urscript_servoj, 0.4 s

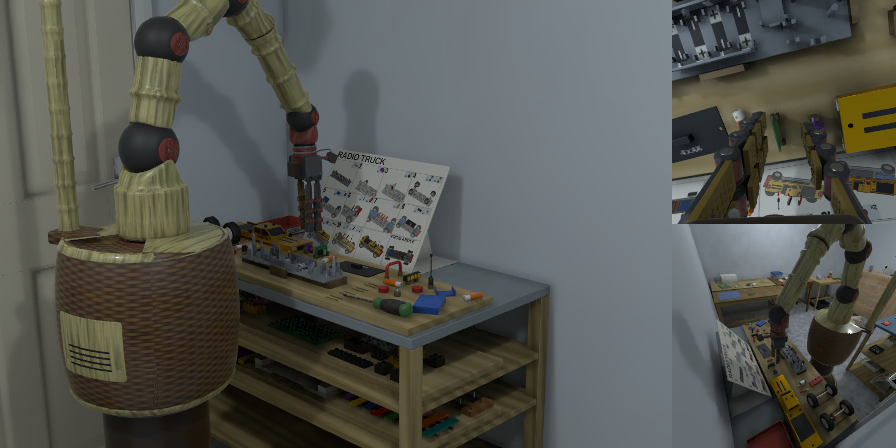R joints 8 14 38 92 -7 37 -154, 547 -94 114, -4 -7 -100, 48 87 -8, 35. Torso joints 253. Camera -1469 -1260 697, 85 46 -25, 47 -88 -1
servoj([0.1425, 0.2432, 0.6681, 1.6125, -0.1192, 0.6511, -2.6807])
rq_move(188)
set_torso([0.253])

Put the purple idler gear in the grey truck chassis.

servoj([0.0883, 0.3059, 0.6656, 1.5611, -0.1234, 0.6276, -2.8080])
